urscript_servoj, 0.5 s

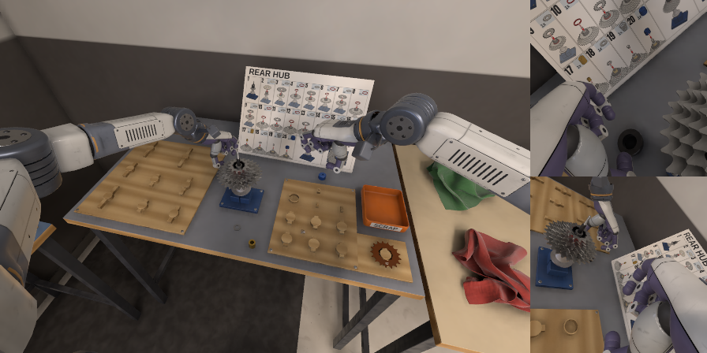R joints 79 34 -76 96 81 -49 0, 591 -4 195, 10 18 -98, 49 85 20, 30, tips 16 16 107, 16 79 108, 6 44 75, -10 40 66, -21 39 60. L joints 80 47 -98 69 103 -37 -1, 685 270 57, -8 -20 -98, -94 33 1, 27, tips 16 -18 106, 16 -76 107, 6 -44 75, -10 -40 66, -22 -39 60. Torso joints 703. Base. Head 13 45. Camera 130 18 591, 68 16 -71, 23 -97 0
servoj([1.3711, 0.5976, -1.3346, 1.6772, 1.4186, -0.8568, -0.0026]) # right
rq_move(174) # right
set_thumb([0.016, 0.016, 0.107]) # right
set_index([0.016, 0.079, 0.108]) # right
set_middle([0.006, 0.044, 0.075]) # right
set_ring([-0.010, 0.040, 0.066]) # right
set_little([-0.021, 0.039, 0.060]) # right
servoj([1.4018, 0.8136, -1.7031, 1.1984, 1.7925, -0.6454, -0.0138]) # left
rq_move(184) # left
set_thumb([0.016, -0.018, 0.106]) # left
set_index([0.016, -0.076, 0.107]) # left
set_middle([0.006, -0.044, 0.075]) # left
set_ring([-0.010, -0.040, 0.066]) # left
set_little([-0.022, -0.039, 0.060]) # left
set_torso([0.703])
set_base([0.000, 0.000, 0.0000])
set_head([0.2288, 0.7921])

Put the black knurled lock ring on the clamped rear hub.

servoj([1.3712, 0.5985, -1.3345, 1.6797, 1.4173, -0.8566, -0.0004]) # right
set_thumb([0.015, 0.016, 0.107]) # right
set_index([0.016, 0.078, 0.108]) # right
set_ring([-0.010, 0.041, 0.065]) # right
servoj([1.3249, 0.7564, -1.6817, 1.1097, 1.7945, -0.5990, -0.0689]) # left
set_ring([-0.010, -0.040, 0.067]) # left
set_little([-0.021, -0.039, 0.060]) # left
set_base([0.000, 0.000, 0.0001])
